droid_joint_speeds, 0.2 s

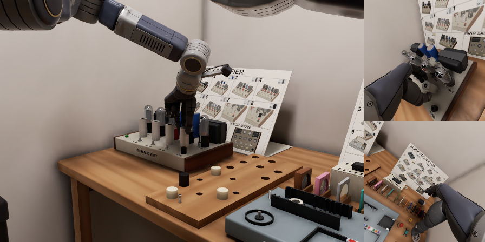R joints 65 79 -52 106 67 -98 28, 481 -313 332, 0 0 -100, 100 0 0, 96, tips 15 -12 123, 21 106 124, 4 106 125, -13 107 122, -28 104 102. L joints 37 95 -117 84 61 -80 120, 555 299 112, 1 1 -100, -44 -90 -2, 33, tips 15 -22 124, 24 -70 125, 6 -71 125, -10 -41 64, -22 -40 56. Torso joints 619. Base. Camera -147 -355 342, 71 67 -22, 69 -73 0

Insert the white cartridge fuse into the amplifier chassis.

[0.01, -0.03, -0.02, 0.02, -0.02, 0.02, -0.01, 0.00, 0.000, 0.000, 0.000, 0.000, 0.000, 0.000, 0.000, 0.000, 0.000, 0.000, 0.000, 0.000, 0.000, 0.000, 0.000, 0.04, 0.15, 0.09, 0.16, 0.16, -0.07, -0.05, 0.65, 0.000, 0.000, 0.000, 0.000, 0.000, 0.000, 0.000, 0.000, 0.000, 0.000, 0.000, 0.000, 0.000, 0.000, 0.000, 0.012, 0.000, 0.000, 0.00]
